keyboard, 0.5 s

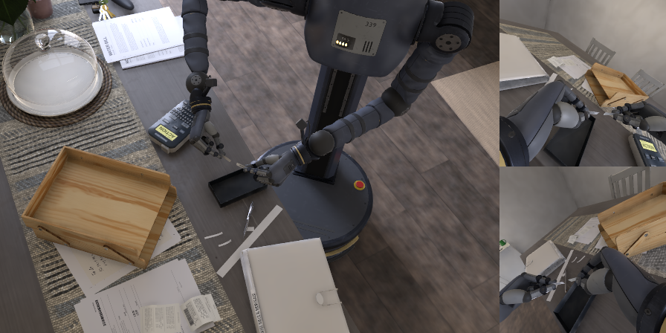R -2 1303 939, 69 48 -54, -64 4 -77, 0, tips 15 42 124, 17 53 125, 7 45 64, -10 43 56, -22 42 51. L 83 1313 896, -87 43 24, 27 1 96, 0, tips 15 -41 124, 17 -51 126, 7 -45 63, -10 -43 57, -22 -42 52. Camera 1433, 5 82 57, 100 -7 0

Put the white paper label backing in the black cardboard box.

R> d9 f14 s5 q3 j5 ring 0 1 1 L> d7 r2 s5 i12 e6 j1 thumb 0 1 0
